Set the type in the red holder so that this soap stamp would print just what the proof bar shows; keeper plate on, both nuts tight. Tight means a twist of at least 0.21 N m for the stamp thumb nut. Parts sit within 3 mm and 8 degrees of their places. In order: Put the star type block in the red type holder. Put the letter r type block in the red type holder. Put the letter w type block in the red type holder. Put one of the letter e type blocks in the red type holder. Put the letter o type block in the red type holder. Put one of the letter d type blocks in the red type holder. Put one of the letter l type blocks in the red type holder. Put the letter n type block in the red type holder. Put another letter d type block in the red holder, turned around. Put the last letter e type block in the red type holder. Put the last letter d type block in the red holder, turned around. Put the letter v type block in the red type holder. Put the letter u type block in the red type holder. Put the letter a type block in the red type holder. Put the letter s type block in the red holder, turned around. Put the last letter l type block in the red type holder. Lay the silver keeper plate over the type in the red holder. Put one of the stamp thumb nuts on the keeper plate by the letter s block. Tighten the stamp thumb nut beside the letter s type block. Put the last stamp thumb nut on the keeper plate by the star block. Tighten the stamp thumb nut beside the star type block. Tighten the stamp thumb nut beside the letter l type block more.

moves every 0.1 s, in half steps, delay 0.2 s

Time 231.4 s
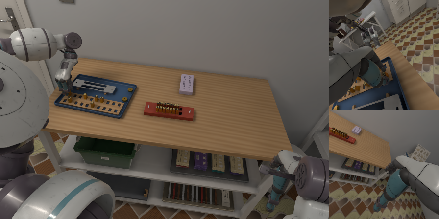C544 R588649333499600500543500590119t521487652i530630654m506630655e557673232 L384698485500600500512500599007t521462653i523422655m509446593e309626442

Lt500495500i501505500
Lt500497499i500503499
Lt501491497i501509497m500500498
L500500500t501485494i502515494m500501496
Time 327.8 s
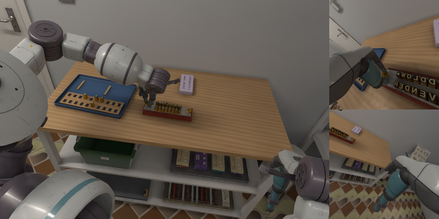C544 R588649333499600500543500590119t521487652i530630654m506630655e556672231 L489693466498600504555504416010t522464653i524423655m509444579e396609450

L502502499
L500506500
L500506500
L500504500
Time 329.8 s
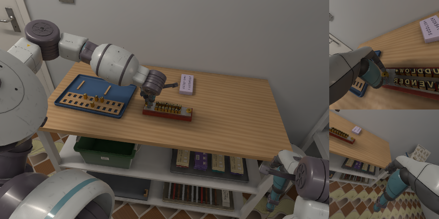C544 R588649333499600500543500590119t521487652i530630654m506630655e556672231 L490695466498600504535505406010t521463653i524422655m509444579e392608451

L501502502499556498500
L503502501499548498500
L503502503499532498500
hold
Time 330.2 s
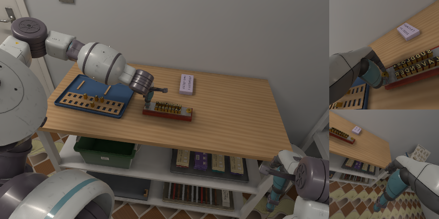C544 R588649333499600500543500590119t521487652i530630654m506630655e556673231 L490695466499600504495504400010t521463653i524422655m509444579e380608453

hold
L502500499500500500500
hold
hold
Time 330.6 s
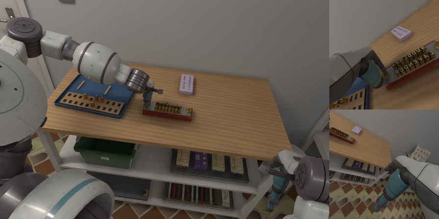C544 R588649333499600500543500590119t521487652i530630654m506630655e556672231 L490695466500600504485504401010t521464653i524423655m509444579e376608453

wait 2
Lt502494499i501506499
Lt500501500i500501500
Li500499500
L501502502
Lt500501500i500499500
hold
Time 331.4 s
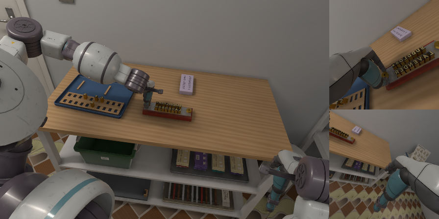C544 R588649333499600500543500590119t521487652i530630654m506630655e556672231 L490694466500600504485504401012t521465653i523421655m509444579e376608453

Lt500505500i499495500m500500501
Lt501507500i499493500m500499504
Lt501505500m500501508
Lt501501500m500504507
Lm500501507
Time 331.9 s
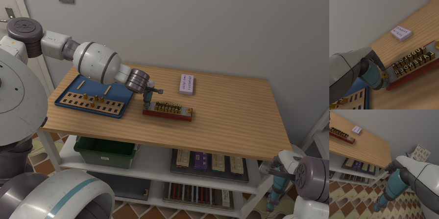C544 R588649333499600500543500590119t521487652i530630654m506630655e556672231 L490695466500600504485504401021t521471653i523416655m509444581e376608453

Lm500500506
L502502499497500499500t500499500
L501504497493500498500
L502504506491498499500m500500502
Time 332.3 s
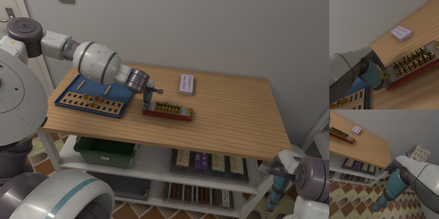C544 R588649333499600500543500590119t521487652i530630654m506630655e556672231 L490695466500600504485504401021t521471653i523414655m509446591e376608453

L504502522
L494500532
L476500528e471498502
L464500500t500495499e464492500
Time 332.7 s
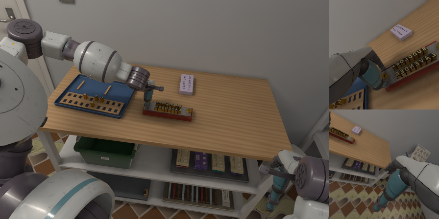C544 R588649333499600500543500590119t521487652i530630654m506630655e556672231 L491695468501600500486500401023t521473654i523414655m509446593e375610454

L469500454t499491499e478490499
L494502434t499493499
L526500459t500498500
L546500486t500501500
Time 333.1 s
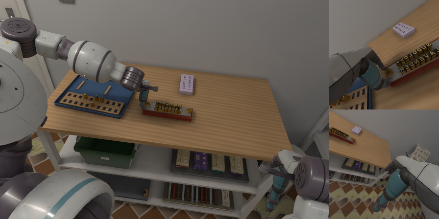C544 R587649333499600500543500590119t521487652i530630654m506630655e556672231 L485695465501600500486500401020t522470653i523414655m509446593e370609454

L555502487i501506499e554500498
L546502503i501509498e543500495
L531500546i502510498e523506498
L504498566e494508502
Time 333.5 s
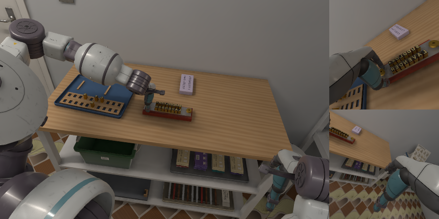C544 R588649333499600500543500590119t521487652i530630654m506630655e556672231 L493696461501600500486500401022t521470653i522409655m509446593e377609453

L474500541i500500501e467498503
L456500513i499498501
L449498512
L454500495t493495499
